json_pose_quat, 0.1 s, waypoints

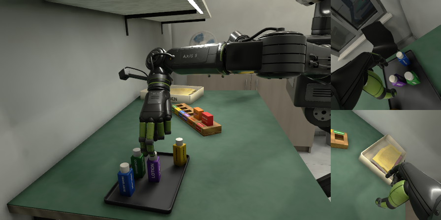R 442 -285 149, 1 0 -100, 100 1 1, 41, tips 15 8 124, 15 85 125, 6 44 75, -10 40 66, -21 39 59. L 474 539 116, 1 0 -100, 21 -98 0, 66, tips 15 -6 124, 23 -87 125, 7 -88 125, -10 -40 66, -22 -39 59. Base. Camera 237 1017 382, 36 -88 -32, -93 -36 -5
{"right": {"position": [0.442, -0.285, 0.149], "rotation": [0.004, 0.705, 0.709, 0.003], "gripper": 0.041, "thumb": [0.015, 0.008, 0.124], "index": [0.015, 0.085, 0.125], "middle": [0.006, 0.044, 0.075], "ring": [-0.010, 0.040, 0.066], "little": [-0.021, 0.039, 0.059]}, "left": {"position": [0.474, 0.539, 0.116], "rotation": [0.001, 0.994, 0.107, 0.004], "gripper": 0.066, "thumb": [0.015, -0.006, 0.124], "index": [0.023, -0.087, 0.125], "middle": [0.007, -0.088, 0.125], "ring": [-0.010, -0.040, 0.066], "little": [-0.022, -0.039, 0.059]}, "base": [0.000, 0.000, 0.000]}

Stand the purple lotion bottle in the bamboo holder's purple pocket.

{"right": {"position": [0.443, -0.285, 0.148], "rotation": [0.005, 0.704, 0.711, 0.002], "middle": [0.007, 0.044, 0.073], "ring": [-0.010, 0.040, 0.065]}, "left": {"position": [0.473, 0.539, 0.100], "rotation": [0.001, 0.994, 0.105, 0.005], "gripper": 0.057, "thumb": [0.015, -0.011, 0.124], "index": [0.023, -0.082, 0.125], "middle": [0.007, -0.083, 0.125], "little": [-0.021, -0.039, 0.058]}}
